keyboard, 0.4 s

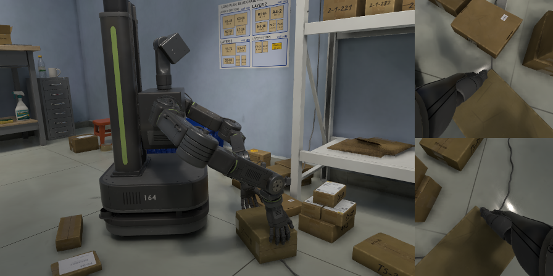R 225 550 1005, -8 69 72, 37 69 -63, 18, tips 51 79 71, 26 106 94, 5 112 100, -17 106 95, -38 91 82. L 189 553 1134, 32 70 -64, 4 -69 -73, 17, tips 50 -78 70, 26 -106 94, 5 -111 101, -17 -105 96, -37 -90 82. Base. Camera 673, -1 22 97, 100 3 0

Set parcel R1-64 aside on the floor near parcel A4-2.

R> d1 f1 s1 x15 index 0 2 -1 middle 0 3 -1 ring 0 3 -1 little 0 2 -1 L> w1 x15 thumb 2 1 1 index 0 -2 -1 middle -1 -2 -2 ring -1 -2 -1 little -1 -1 -1
